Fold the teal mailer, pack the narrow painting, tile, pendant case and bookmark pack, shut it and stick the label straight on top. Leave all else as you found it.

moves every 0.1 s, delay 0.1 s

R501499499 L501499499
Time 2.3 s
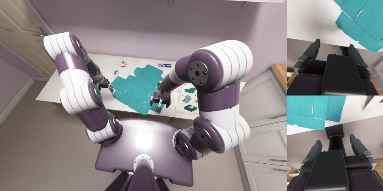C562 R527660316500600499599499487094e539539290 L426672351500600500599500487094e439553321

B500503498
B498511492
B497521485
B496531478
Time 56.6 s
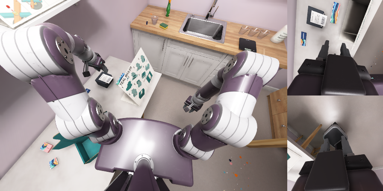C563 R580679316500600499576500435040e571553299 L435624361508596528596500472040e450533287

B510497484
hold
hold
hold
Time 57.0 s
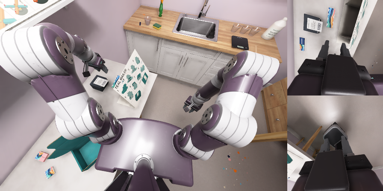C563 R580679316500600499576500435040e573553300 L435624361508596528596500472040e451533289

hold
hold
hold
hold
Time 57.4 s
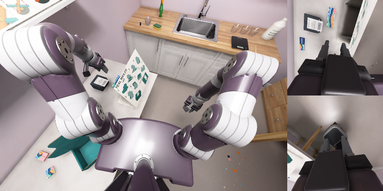C562 R581679317500600500576500435040e573553301 L435624362508596528596500472040e451533290

hold
hold
L495521512500500500540
L491543525500501500540
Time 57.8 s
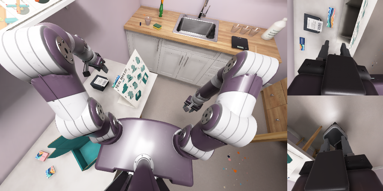C562 R581679317500600500576500435040e573553301 L435625363508596528596500472042e451533291

L489554528500501500530
L490555525
L492555518
L495556512
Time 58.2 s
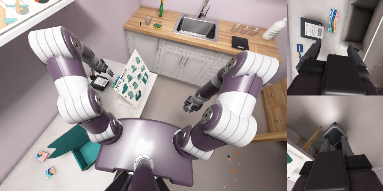C563 R581679317500600500576500435040e573553300 L431649374509596527596499470088e444544309

L496558509
L497559508501500500500
L497559507501501500500
L497554506
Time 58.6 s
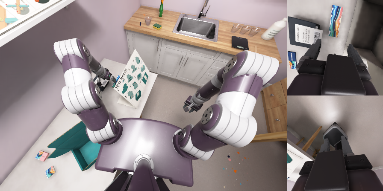C562 R581679317500600500576500435040e573553300 L429675379509596527595499470088e438561325

L498533502
L499510499
hold
hold
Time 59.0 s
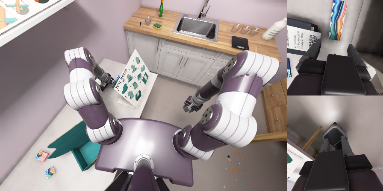C563 R581679317500600500576500435040e573553300 L428687380509596527595500469088e436573330

hold
hold
L501500501
hold
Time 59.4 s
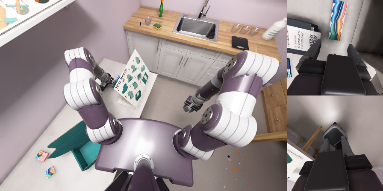C562 R581679317500600500576500435040e573553300 L428687380509596527595500470088e436573330

hold
hold
L505508515
L510517531
L512522536500499500500
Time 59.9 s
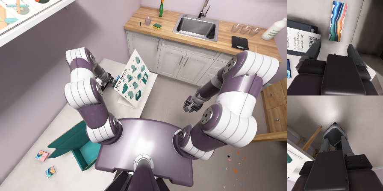C562 R581679317500600500576500435040e573553301 L429688384509596527595500470088e437575333

L513526539
L513543541
L499504506499500499500 B500500500
hold
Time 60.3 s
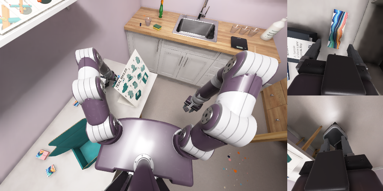C562 R580679318500600500576500435040e573554304 L430691392503596527597504475087e439579341

hold
L500503504
hold
L500503504
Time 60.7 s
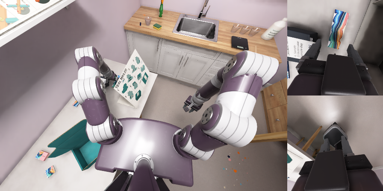C562 R581679317500600500576500435040e573553302 L430691391502596526597504476087e440578339

L500502503
hold
L500501502
L500500501
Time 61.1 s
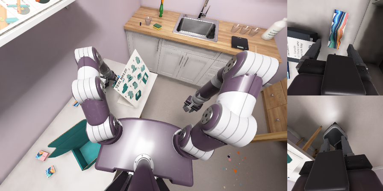C562 R581679317500600500576500435040e573553301 L431691390503596526597504476087e440578338

L500500501
L500500500
L501499500
L501498499
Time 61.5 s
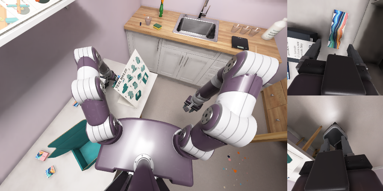C562 R581679317500600500576500435040e573553301 L431690390504596526597503475087e440577337

L503493500
L506490504499501500500
L509496517496503500500
L509507527493504500500
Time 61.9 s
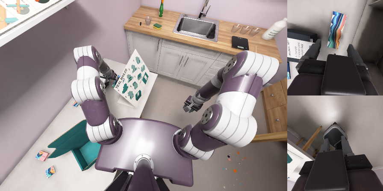C562 R581679317500600500576500435040e573553300 L432688391504597526597503474088e441576337

L506521523493503500500
L502531514495502500500
L500535505498501500500
L499534499
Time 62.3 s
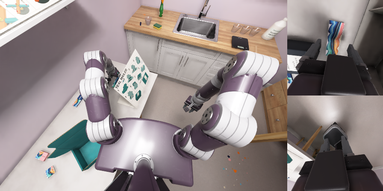C563 R581679317500600500576500435040e573553300 L435697400506599515595499469088e442590344

L499525498
L500515498
L500506499
hold
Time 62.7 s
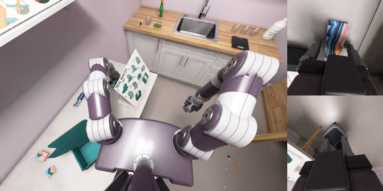C562 R581679317500600500576500435040e573553300 L435708400506599515595499469088e442600346

L500499499
hold
hold
hold
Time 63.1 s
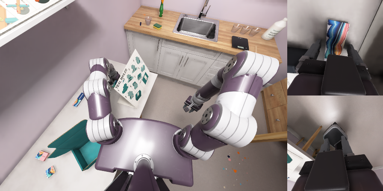C563 R581679317500600500576500435040e573553300 L434709400506599515595499469088e442600346

hold
L500498499
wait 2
L500499499500500500460
L500499499500500500460
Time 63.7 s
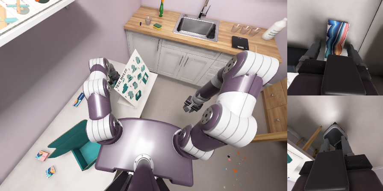C562 R581679317500600500576500435040e573553300 L434708400506599515595499469085e442600346

L500499499500500500477
hold
hold
L500482499
L500456499500500500490
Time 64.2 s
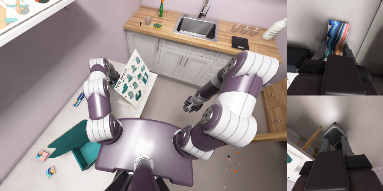C563 R581679317500600500576500435040e573553300 L434708400506599515595499469055e442600346

L500440496
L501437492
L501438486
L500440480
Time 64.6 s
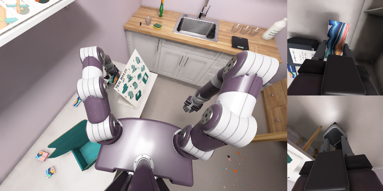C562 R581679317500600499576500435040e573553300 L434682398505599516595500469055e442580342

L500441476
L500442473
L500443470
L500445467
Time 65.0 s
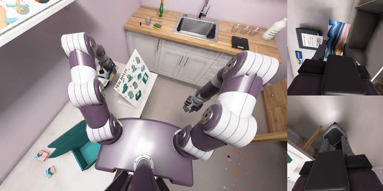C562 R581679317500600499576500435040e573553300 L435657388505599516595500469055e444558329

L500448464
L500451460
L500453456
L500455454
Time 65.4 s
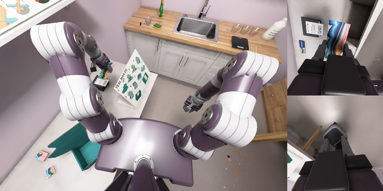C562 R581679317500600499576500435040e573553300 L435635372506598517595500469055e447541310

L500468466
L500485484
hold
hold
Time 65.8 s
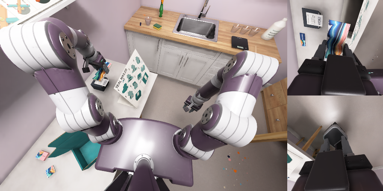C562 R581679317500600500576500435040e573553301 L435624361506599516595499469055e450533295

L499500500
hold
hold
L500499497
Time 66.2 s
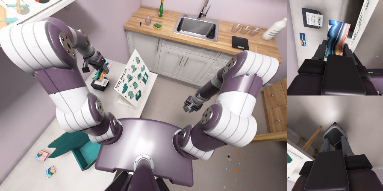C562 R581679317500600500576500435040e573553301 L435624361506599515595499469055e451533295

hold
hold
hold
B498501500
B492502501
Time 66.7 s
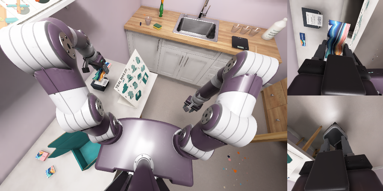C562 R581679317500600500576500435040e573553301 L435624361506599515595499469055e451533295

B484504501
B476506500
B468508500
L498498497 B460509501
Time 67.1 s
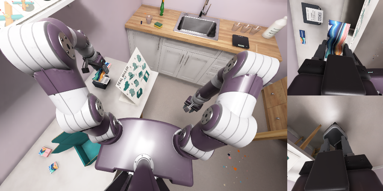C563 R580679316500600499576500435040e573553301 L435624360506599515595499469055e451533295

B454511501
B448513501
B443514501
B440514501
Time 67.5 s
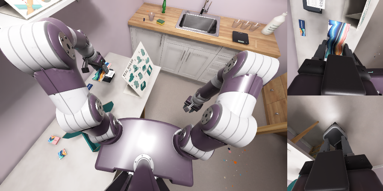C563 R580679316500600499576500435040e574553303 L435624360506599515595499469055e451533297

B437515502
B435516502
B434516501
B434516501
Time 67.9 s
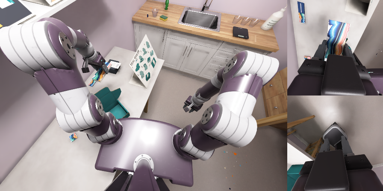C562 R581679317500600500576500435040e574553304 L435624360506599515595499469055e452533298

B434516501
B436515501
B439515501
B443514502
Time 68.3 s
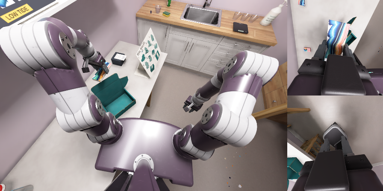C562 R581679317500600500576500435040e575553304 L435624361506599515595499469055e452533299

B448512501
B454511501
B461510501
B468508501
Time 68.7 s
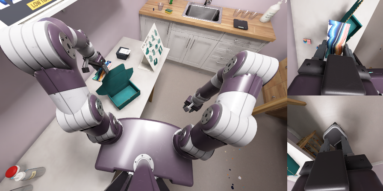C562 R581679317500600500576500435040e574553304 L435624361506599515595499469055e452533298

B475506500
B483504500
B491502500
hold
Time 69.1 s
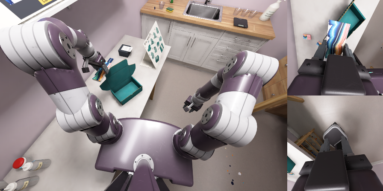C562 R581678317500600500576500435040e574553302 L435624361506599516595499469055e451533296

hold
hold
hold
hold
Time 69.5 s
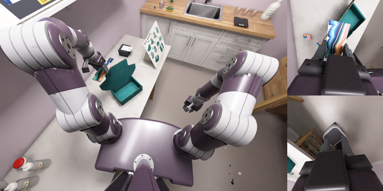C563 R581679317500600499576500435040e573553300 L435624361506599515595499469055e450533294

L516519492500507500500
L532541488500514500500
L538548487501516500500
L538548487501516499500
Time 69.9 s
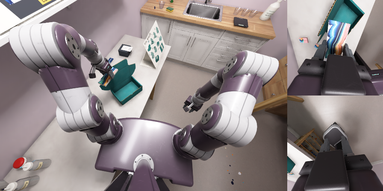C562 R581679317500600500576500435040e573553301 L444636358507599514590499457055e452535297

L534550490500516499500
L529553495500517499500
L520554504501517499500
L512556512501515500500
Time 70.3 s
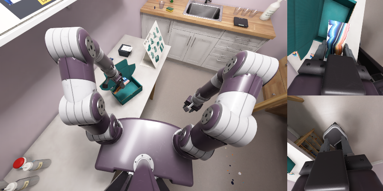C562 R581679317500600500576500435040e573553301 L458659356511599511576499435055e455543309

L506557518501510500500
L502552520501506500500
L500531512
hold
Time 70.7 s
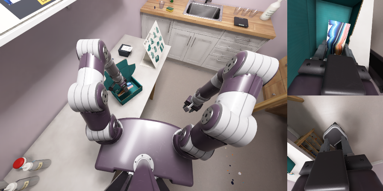C563 R581679317500600500576500435040e573553300 L460683363513599509567498425055e455562326

hold
hold
hold
hold
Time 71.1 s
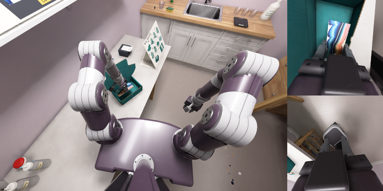C562 R581679317500600500576500435040e573553301 L460683364512599510567499425055e455564328

L500500501
L500500501
L500500500
hold
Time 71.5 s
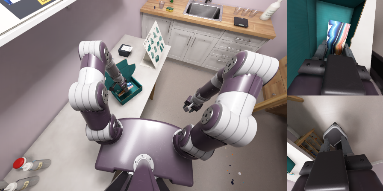C562 R581679317500600500576500435040e573553300 L460684364512599510567499425055e455564328

hold
L503511508
L506524516
L505531514
L503533507
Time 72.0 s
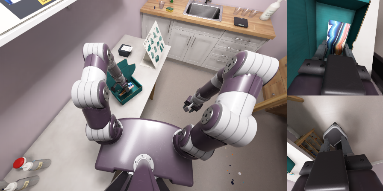C562 R581679317500600500576500435040e573553301 L461689368512599509566499425055e456570333

L501533501
L500531499
L500523499
L500513499
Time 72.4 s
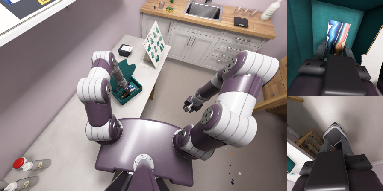C562 R581679317500600500576500435040e573553300 L462704370512599509567499425055e456583337

L500506498
L500502499
L500502499
hold
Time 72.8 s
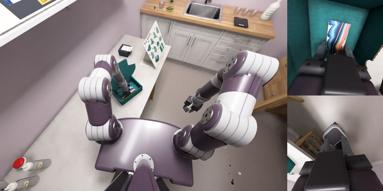C562 R581679317500600500576500435040e573553301 L462708370512599510567499425055e456587338

hold
L500502499500500500515
hold
L500502499
hold
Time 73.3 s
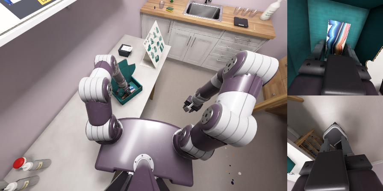C562 R581679317500600500576500435040e573553301 L462708370512599510567499425070e456587338

L500488499
L501465498
L496452492
L487454481
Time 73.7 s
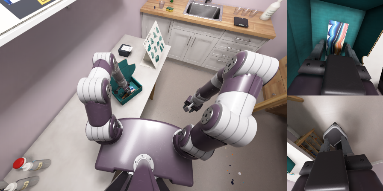C563 R581679317500600499576500435040e573553300 L462701369512599510567500426070e457580335

L477465473
L469481465
L463491460
L461495458498501501500
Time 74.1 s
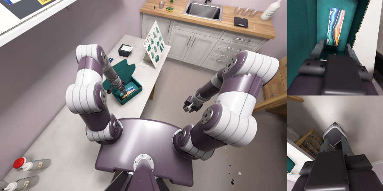C562 R581679317500600500576500435040e573553301 L453686359512599511567500425070e450566325

L462497458497501502500
L462497457497501503500
L462497457497501503500
Re500500499 L462497457497501503500e475492483
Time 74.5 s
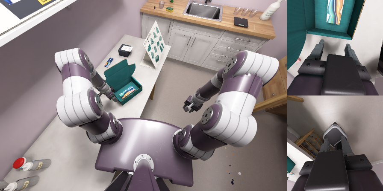C562 R581679317500600499576500435040e573553301 L437684341511599509566499424070e440562314

L461498457497501504500
L460498458497501504500
L458499464497501503500
L453501475497501503500
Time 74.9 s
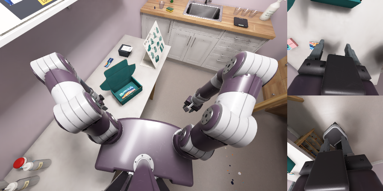C562 R581679317500600500576500435040e573554301 L420683323508600506564499423070e430560304

L450505491497501503500
L450508508497500504500
L451509520497500504500
L452508526497501504500
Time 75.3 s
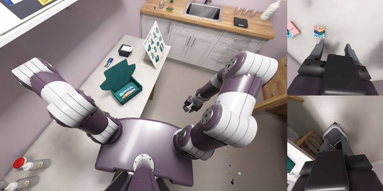C562 R581679317500600500576500435040e573554301 L399685319505600503563499422070e417563303

L464506520
L484502509
L497499501
hold
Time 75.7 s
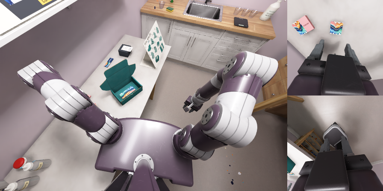C562 R581679317500600500576500435040e574554300 L385688327502600499562498422070e411570307

hold
hold
hold
hold
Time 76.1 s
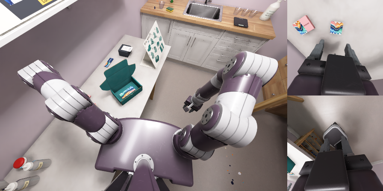C562 R581679317500600500576500435040e573554301 L384688327501600500562499422070e411570307

L501499498
hold
hold
hold
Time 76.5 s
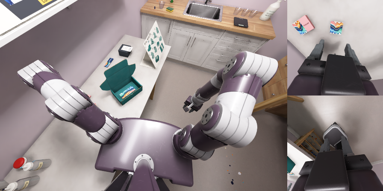C562 R581679317500600500576500435040e573554301 L384688327501600500563499422070e411570307

L508509505500499500512
L515519510
L516524510500499500500
L513526508500498500500
